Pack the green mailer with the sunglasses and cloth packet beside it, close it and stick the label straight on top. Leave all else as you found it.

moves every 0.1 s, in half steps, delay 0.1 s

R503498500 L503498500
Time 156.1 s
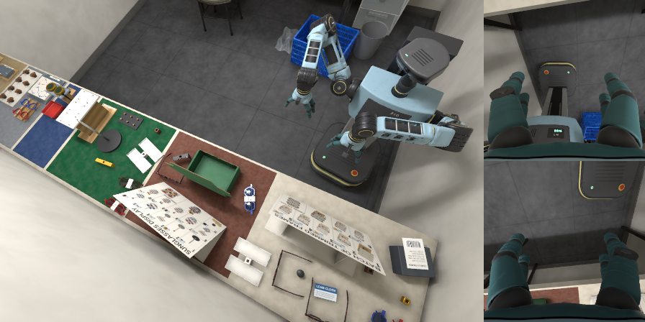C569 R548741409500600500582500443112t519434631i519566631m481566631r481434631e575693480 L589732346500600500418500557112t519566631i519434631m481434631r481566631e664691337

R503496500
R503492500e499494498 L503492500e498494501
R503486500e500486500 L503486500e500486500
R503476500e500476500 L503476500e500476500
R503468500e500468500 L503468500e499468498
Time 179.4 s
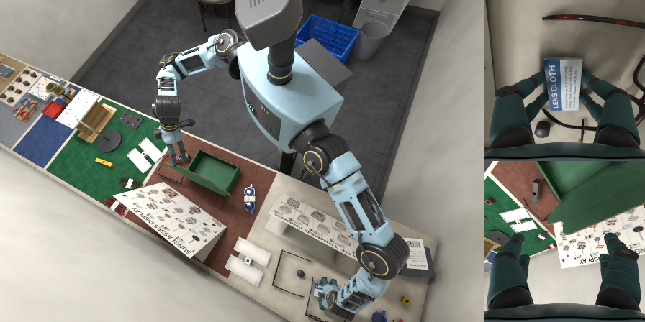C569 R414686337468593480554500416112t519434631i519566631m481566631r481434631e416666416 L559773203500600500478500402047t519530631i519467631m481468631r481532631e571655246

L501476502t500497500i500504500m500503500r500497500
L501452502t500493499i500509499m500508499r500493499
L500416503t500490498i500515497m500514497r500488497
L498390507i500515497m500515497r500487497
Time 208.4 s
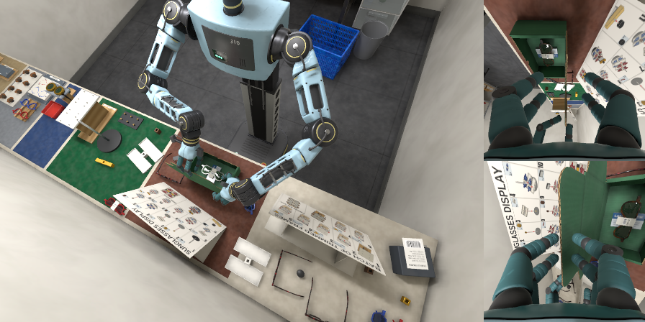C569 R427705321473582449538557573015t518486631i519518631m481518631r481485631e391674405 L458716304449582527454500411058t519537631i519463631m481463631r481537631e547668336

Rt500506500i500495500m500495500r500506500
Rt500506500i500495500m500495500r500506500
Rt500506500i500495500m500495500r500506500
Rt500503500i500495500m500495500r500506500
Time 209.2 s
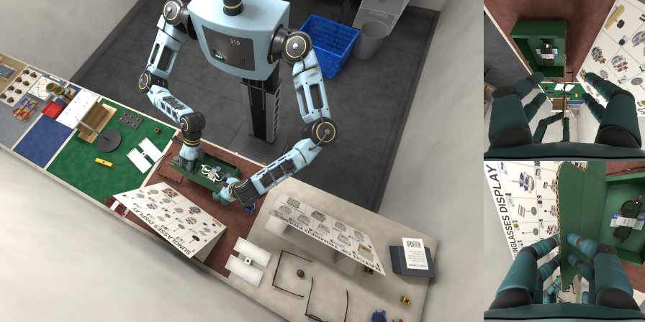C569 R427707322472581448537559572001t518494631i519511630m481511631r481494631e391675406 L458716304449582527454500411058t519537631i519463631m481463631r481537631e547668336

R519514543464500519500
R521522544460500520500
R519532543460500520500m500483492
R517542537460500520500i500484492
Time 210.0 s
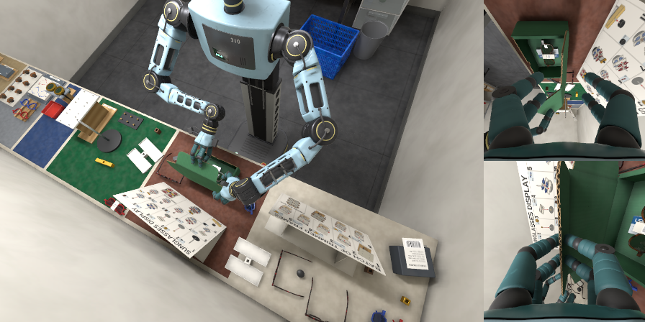C569 R432716332458543421520590538000t518493631i519507628m481507629r481493631e390684415 L459716304449582527454500411058t519537631i519463631m481463631r481537631e547668336

R501556504463498520500i500486493m500486493
R500546503468498517500
Rt500512495i500483491m500483491r500517491
R500508503498500501500
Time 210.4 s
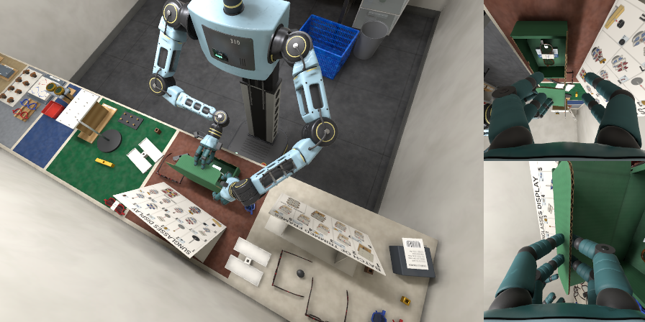C569 R432722332455523414511597521000t518494630i519509630m481508630r481494630e394688417 L458716304449582527454500411058t519537631i519463631m481463631r481537631e547668336

R500486503516500491500
R498466501531500485500
R496452498540500480500i500482490m500482490r500516492
R496448495542500479500
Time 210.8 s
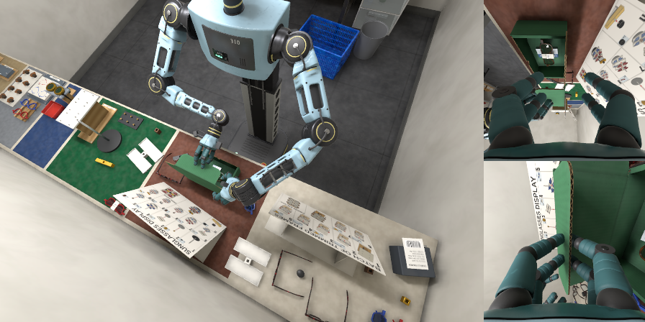C569 R432720332456533417515594530000t518494630i519508630m481508630r481494630e393687417 L458716304449582527454500411058t519537631i519463631m481463631r481537631e547668336

R498460497531500485500
hold
R500490503506498495500
hold
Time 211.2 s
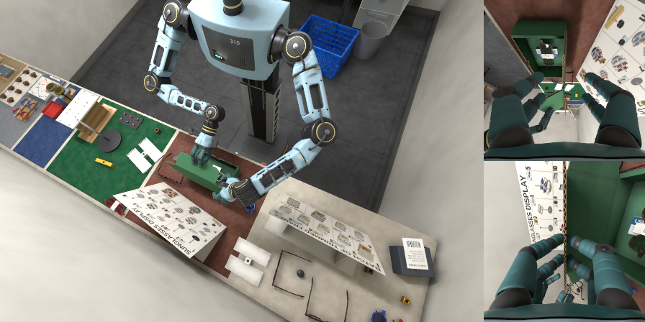C569 R432714331459550424523587544000t518494631i519507629m481507629r481494630e390684415 L458716304449582527454500411058t519537631i519463631m481463631r481537631e547668336

hold
hold
hold
Rt500506498i500491496m500491496r500508497 L501500504497502500500t500495500i500505500m500505500r500495500
R502496506t500501500i500501500m500501500r500499500 L503500508496502501500
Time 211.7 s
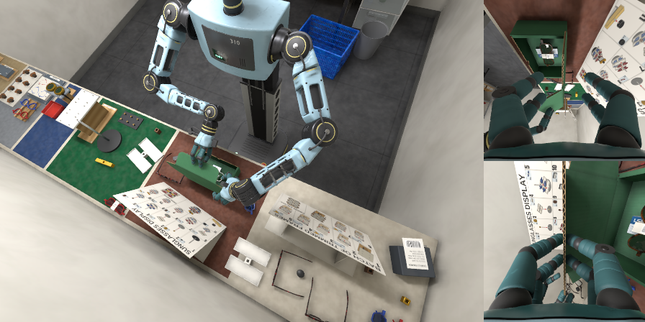C569 R432714332460551424523586545000t518494631i519507629m481507629r481493630e390684415 L458716304449582527454500411058t519537631i519463631m481463631r481537631e547668336

R510488520t500498500i500502500m500502500r500498500 L504500509494500502500t500495500i500505500m500505500r500495500
R515478536t500496500i500504500m500504500r500496500 L506498511494500505500t500495500i500505500m500505500r500495500
R507472550504498495500t500488499i500511500m500511500r500489499 L506498511494500505500i500505499m500505499r500495499
R489472556509496486500t500478499i500521501m500520501r500480500 L506500511494502505500t500489497i500517496m500517496r500483496
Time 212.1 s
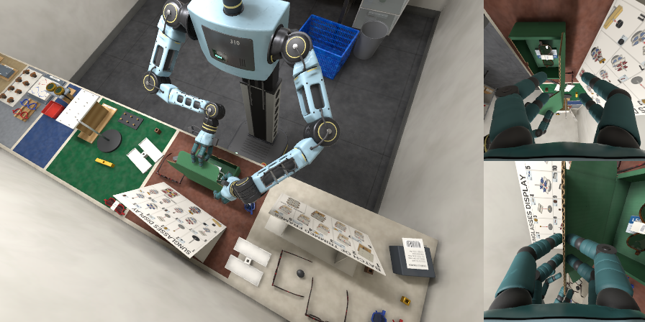C569 R433712335460551423523586545005t518490631i519511629m481511630r481490631e389684416 L459716305448582524453497412046t519530631i519469631m481469631r481531631e550668337

R452482553517492472500t500482500i500516502m500516501 Lt500496499i500505499m500505499r500495499
R416490548524488462500t500490500 Lt500502501i500498501m500498501r500503501
R392496543529484456500 Lm500493502
R384498542531482452500i500502500m500502500 L498498504
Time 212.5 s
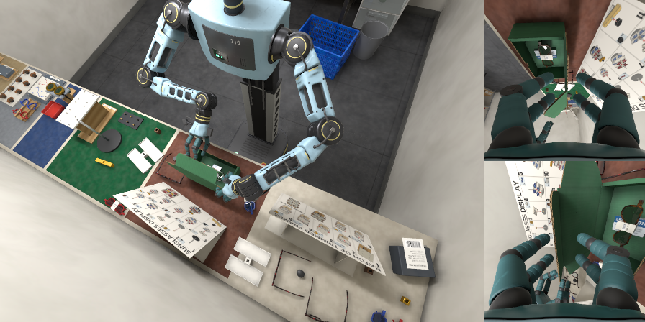C569 R428710342470561427532579553040t518471631i519527631m481527631r481473631e380681424 L460717306447581523453494412034t519526630i519476630m481476630r481524630e551668338

R387500539533482451500 Lt500501500
R394500532532482449500
R405502516532484449500
R416504498531484447500
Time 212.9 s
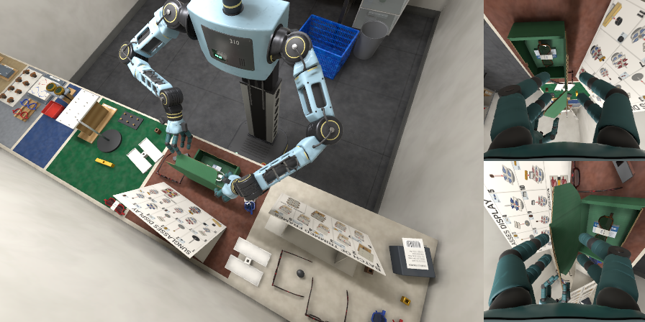C569 R408711349500580440545553572042t518471631i519529631m481528631r481471631e364665447 L459716306447581523453494412041t519529631i519471631m481471631r481529631e552668338

R432510476531484447500
R447514459531484447500
R461520447531484447500
R471520444529484451500
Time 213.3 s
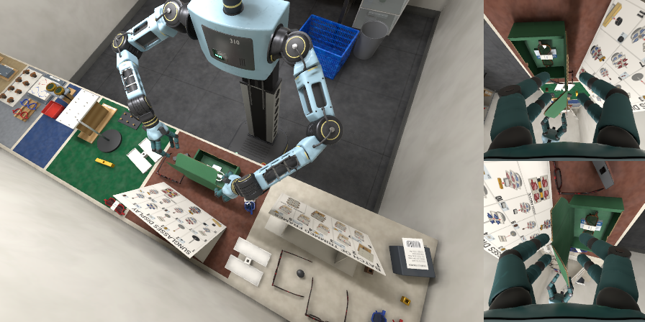C569 R397714346529585457549525583042t518471631i519529631m481529631r481471631e364664442 L459716306447582523453494412041t519529631i519471631m481471631r481529631e552668338

R485514459521488464500
hold
hold
hold
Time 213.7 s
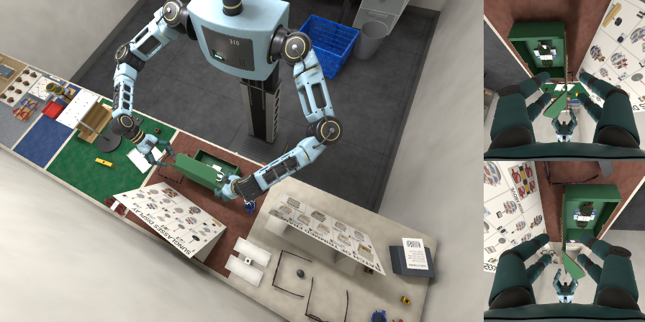C569 R394716339548582469547506588042t518471631i519529631m481529631r481471631e367666433 L459717305447581523453494412041t519529631i519471631m481471631r481529631e552668338

hold
hold
hold
hold
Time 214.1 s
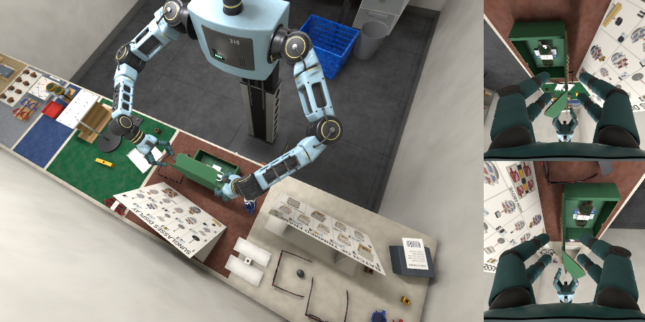C569 R394716339548582469547506588042t518471631i519529631m481529631r481471631e367666433 L460716306447581523453494412041t519529631i519471631m481471631r481529631e552668338

R503500500 L502500499
hold
hold
hold
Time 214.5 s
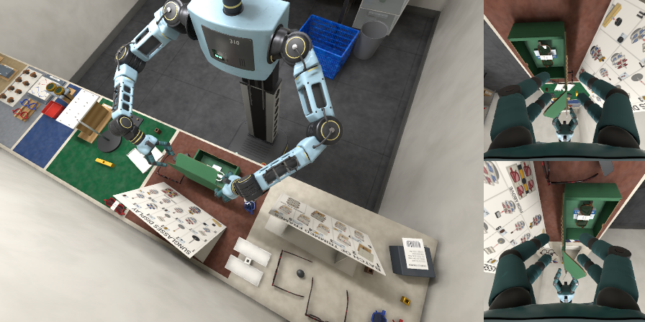C569 R395716339548582469547506588042t518471631i519529631m481529631r481471631e367666433 L460717305447581523453494412041t519529631i519471631m481471631r481529631e551668338

R500522500t500505500i500495500m500496500r500505500 L500522500t500495500i500505500m500505500r500495500e493500498
R500546497500498500500 L502544499502498499500e487508500
R499564496502498499500i500495500m500496500 L502562499t500495500i500505500m500505500r500495500
R501568494t500505500i500495500m500496500r500505500 L500568497t500495500i500505500m500505500r500495500
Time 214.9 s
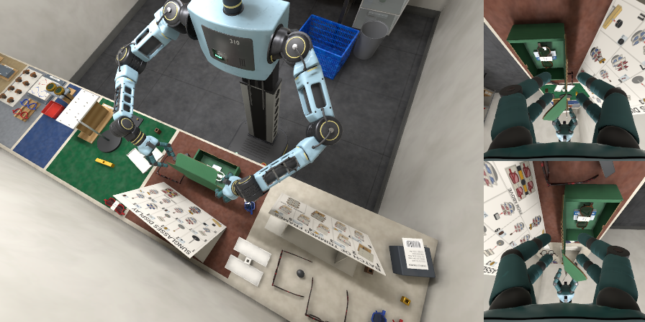C569 R394719339548582469547506588036t518474631i519526631m481526631r481474631e368667433 L460720305447582523453494412035t519525631i519474631m481474631r481526631e551669338

R499568496502498499500i500495500m500496500r500505500 L500570497502498499500t500495500i500505500m500505500r500495500
R500566497t500504500i500495500m500496500 L500566497t500495500i500505500m500505500r500495500
R500546497t500504500i500495500m500496500r500504500 L502546499t500495500i500505500m500505500r500495500
R501526502500502500500t500504500i500495500m500496500r500504500 L501524502499498498500t500495500i500505500m500505500r500495500
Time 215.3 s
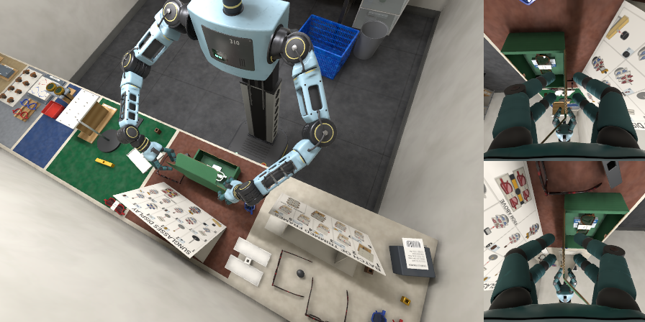C569 R394732338550582471546504589024t518480631i519520631m481521631r481479631e372672429 L459732304447581524454496411022t519519631i519480631m481481631r481520631e547673339

R505508506500516500500t500504500i500495500m500496500r500504500 L503508508499484498500t500495500i500505500m500505500r500495500
R507502512500530500500t500504500i500495500m500496500r500504500 L505502514500470500500t500495500i500505500m500505500r500495500
R509498516499542498500t500504500i500495500m500496500r500504500 L508500517501458502500t500495500i500505500m500505500r500495500
R512498519499546498500t500504500i500495500m500496500r500504500 L507498520500454503500t500495500i500505500m500505500r500495500
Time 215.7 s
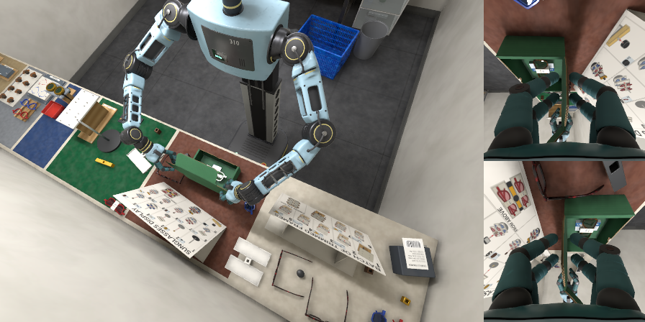C569 R395734338546582466554504584013t518485631i519514631m481517631r481484631e371673433 L460735305446582518463496407011t519513631i519486631m481486631r481514631e551674341

R513498518499548498500t500504500i500495500m500496500r500504500 L506498521500452503500t500501500i500505500m500505500r500495500
R514500515499548498500t501500500i500495500m500496500r500504500 L503498520501452502500t500502500i500505500m500503500r500495500
R515500514499548498500t500499500i500495500m500496500r500504500e488492534 L503500520502452503500i500505500m500500499r500495500
R517500512498548497500i500495500m500501500r500504500 L501500522502452503500i500505500r500495500
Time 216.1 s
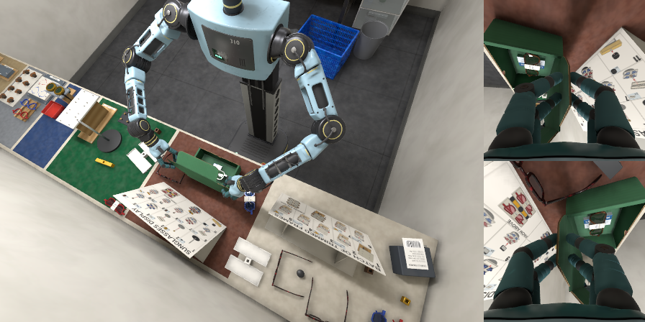C569 R396734340537582456573504569006t518487631i519509631m481513631r481488631e369673439 L460734307442581505486496401006t519513632i519491631m481489632r481509631e557673343

R518500511498548497500r500504500 L501500522502452503500t500495498i500503498m500506498r500497498
R518500511498550497500r500504500 L497500522502452503500t500490496i500509495m500514495r500491495
R520500510498550497500t500503499i500498499m500497499r500502499 L496500521501452502500t500485494i500515491m500521491r500485491
R520498510498550497500t500508497i500491495m500489496r500508496 L496498521500452503500t500486494i500514492m500521490r500484491
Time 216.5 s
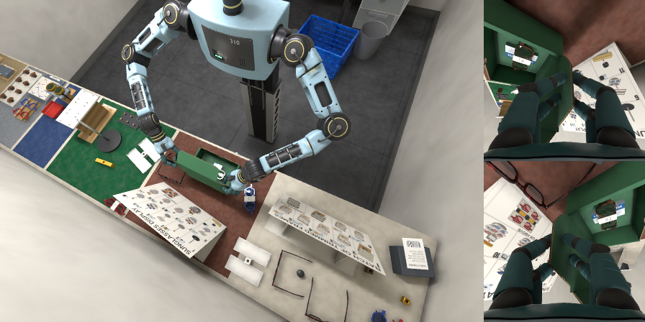C569 R398734342523581445590504543004t518484632i519505631m481515631r481493631e368673445 L461735310442581488516497401000t519512631i519497629m481490631r481505630e562674346

R520498507499548498500t500513494i500485491m500482492r500514492 L494498519500452503500
R521498504499548498500t500514494i500484491m500481492r500515492 L492498519501452504500e491524512
R521498502498550497500i500487493 L489498518502450503500
R521500502498550497500m500484493 L489498518502450503500
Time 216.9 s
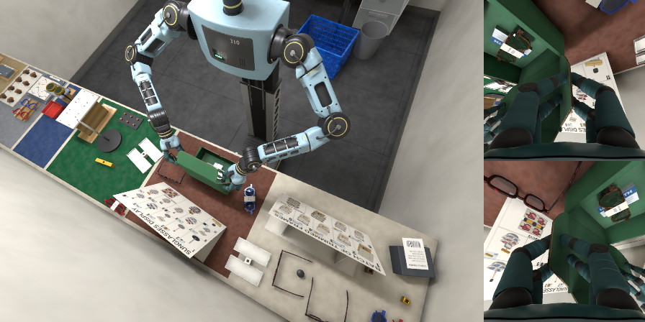C569 R401734343508580441598503518000t518486630i519500628m481511630r481496629e370677446 L460735313447580473542497409000t519511630i519497629m481491631r481505630e562678348

R522498499498550497500r500514492 L488500517500450503500
R522498499499550498500 L486500518500452503500
R520498497499550498500 L486500518500452503500m500517491r500484491
R520498497498550497500 L485498516501452504500
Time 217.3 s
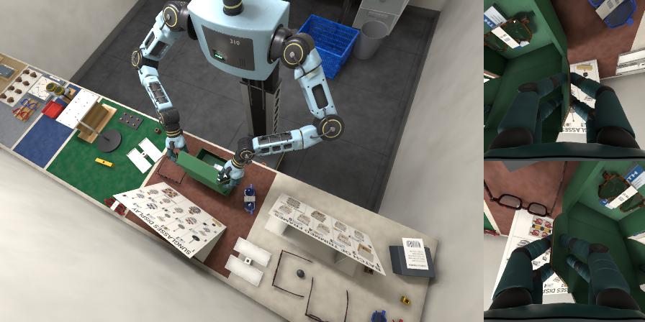C569 R404734343492580440599502489000t518486630i519500629m481510630r481495629e375683444 L458735315455580459565498424000t519511630i519497629m481493630r481507630e557684351

R522498496498550497500 L484498515500450503500
R522498496499550498500 L484498515501452502500
R521498494499548498500 L484500515501452502500i500514492m500515492
R521500494497544500500m500487493r500516491 L485502514498456504500
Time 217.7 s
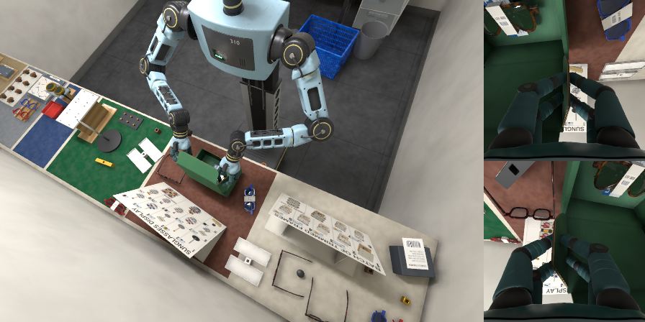C569 R406734342477579444593500462000t518487630i519501629m481509630r481495629e382689439 L456735316467579449584500445000t519511630i519497629m481493630r481507630e550690353

R521506504490534503500 L492506519490466507500
R521512514480524507500 L501512524481478512500
R520516523472512513500 L507516530474488515500
R520518527468506517500 L511518532468496517500
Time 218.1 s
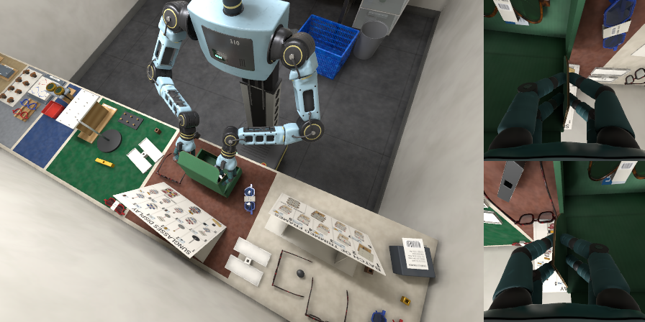C569 R408735342465575444584499445000t518487630i519501629m481509629r481495629e387694439 L456736318474574439593502462000t519510630i519497629m481494630r481508630e547695358

R519522528464502519500 L512522533465500516500t500490496m500514493r500481490
R516526528464500519500 L511524532463502517500
R516528528464498519500 L511528532463502517500
R515530526464498519500 L511528529463502517500
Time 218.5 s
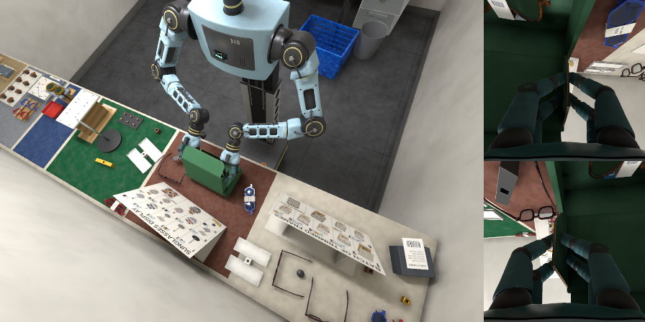C569 R411738346457558431583496444000t518487630i519501629m481509629r481495629e389696445 L458739322468558425593504463000t519510630i519497629m481494630r481508630e552697364

R515534524464498519500e521514522 L510530527463502517500
R514536522464500519500e524516515 L509532526463502517500
R513538520464500519500 L508534524463502517500
R510542520466500521500i500486492m500488495r500517491 L507536522463502517500
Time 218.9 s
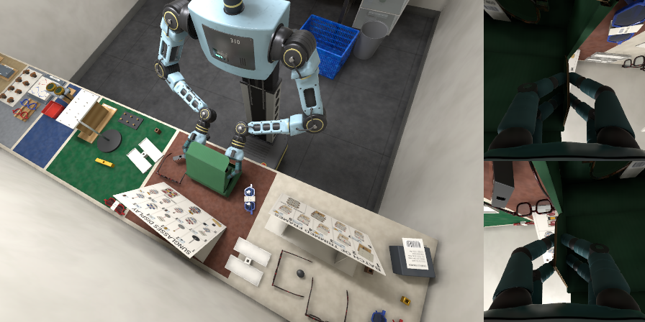C569 R413742350452538421584494445000t518488630i519502629m481508629r481494629e393699449 L460743326463538415592506462000t519510630i519497629m481494630r481508631e553699369

R507542520466500521500t500509497r500517491 L506536521463500517500
R508540517467498519500 L506536518465500516500
R506530511476498515500 L502526513476502511500
R502520506 L500514507486502505500i500515491m500513493
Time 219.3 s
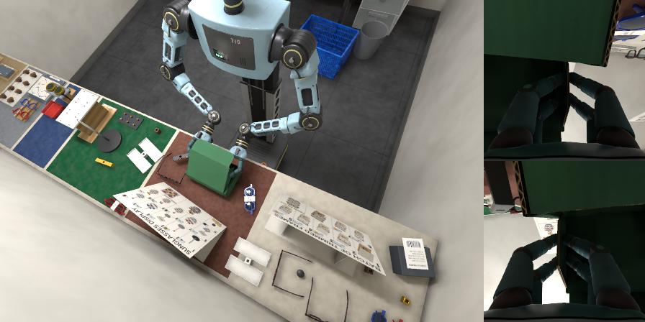C569 R414746352449519416584492447000t518489630i519503630m481508629r481494630e397701449 L461747329460519410592508461000t519511630i519497629m481494630r481508631e550702373

Ri500483490m500490495
hold
hold
hold
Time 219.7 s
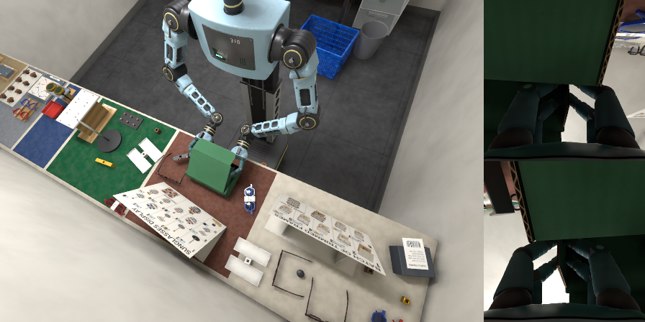C569 R415748353449512415585491448000t518489630i519503630m481507629r481493630e399702448 L461749330459512410591509460000t519511630i519497629m481494630r481508631e549703374

Rt500515493i500473481m500481489r500529480e496496488
Rt500521489i500466473m500473482r500535472e487490472
Rt500521488i500466471m500472481r500536470e479484458
Rt500519490i500469475m500475484r500533474e476480451
Rt500509496i500484491m500488494r500517491 Lm500512494
